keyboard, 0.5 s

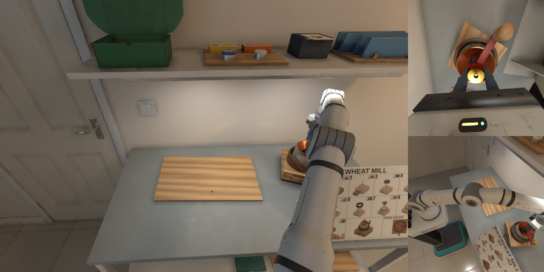R 524 560 695, 0 100 0, 28 0 -96, 36. Base. Camera 784, 0 61 79, 100 0 0

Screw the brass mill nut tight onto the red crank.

> e56 x36
